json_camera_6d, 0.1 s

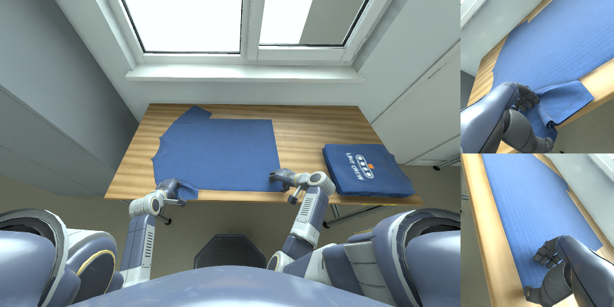R 228 156 744, 0 56 83, -64 -64 43, 47, tips 15 16 124, 21 77 125, 4 78 125, -12 78 122, -27 80 109. L -253 192 720, 0 56 83, 0 83 -56, 64, tips 15 -7 125, 21 -87 125, 4 -86 125, -12 -87 122, -28 -89 109. Base. Head 0 56. Camera 1519, 0 -56 -83
{"right": {"position": [0.228, 0.156, 0.744], "rotation": [-0.770, 0.530, -0.357, -0.639, -0.641, 0.426], "gripper": 0.047, "thumb": [0.015, 0.016, 0.124], "index": [0.021, 0.077, 0.125], "middle": [0.004, 0.078, 0.125], "ring": [-0.012, 0.078, 0.122], "little": [-0.027, 0.080, 0.109]}, "left": {"position": [-0.253, 0.192, 0.720], "rotation": [1.000, 0.001, 0.001, 0.000, 0.831, -0.556], "gripper": 0.064, "thumb": [0.015, -0.007, 0.125], "index": [0.021, -0.087, 0.125], "middle": [0.004, -0.086, 0.125], "ring": [-0.012, -0.087, 0.122], "little": [-0.028, -0.089, 0.109]}, "base": [0.000, 0.000, 0.000], "head": [0.000, 0.976]}

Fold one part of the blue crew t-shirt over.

{"right": {"position": [0.228, 0.157, 0.745], "rotation": [-0.769, 0.529, -0.359, -0.639, -0.638, 0.431], "gripper": 0.047, "thumb": [0.014, 0.016, 0.124], "index": [0.021, 0.077, 0.125], "middle": [0.003, 0.078, 0.126], "ring": [-0.012, 0.078, 0.122], "little": [-0.027, 0.080, 0.109]}, "left": {"position": [-0.253, 0.187, 0.726], "rotation": [1.000, 0.001, 0.002, 0.000, 0.827, -0.562], "gripper": 0.065, "thumb": [0.015, -0.007, 0.125], "index": [0.021, -0.087, 0.126], "middle": [0.004, -0.088, 0.126], "ring": [-0.012, -0.087, 0.122], "little": [-0.027, -0.090, 0.109]}, "base": [0.000, 0.000, 0.000], "head": [0.000, 0.976]}
